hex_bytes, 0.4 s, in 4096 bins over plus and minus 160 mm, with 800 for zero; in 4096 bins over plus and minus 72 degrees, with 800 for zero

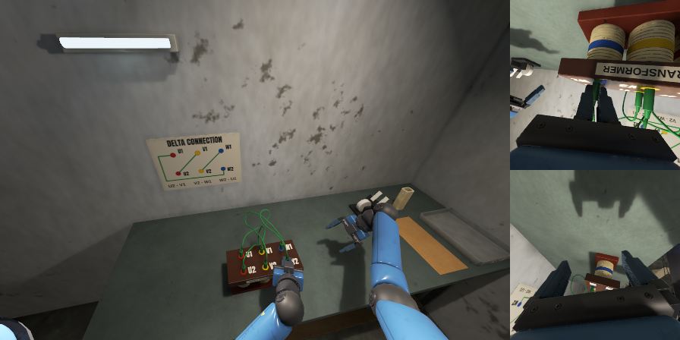R 352 688 487, -57 81 9, 34 34 -88, 94. L 122 680 377, 15 52 84, -99 1 17, 13. Base. Camera 840, 0 56 83, 100 0 0

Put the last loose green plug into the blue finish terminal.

8008008008008008000007FB7FF7F6800800800FFF800800800
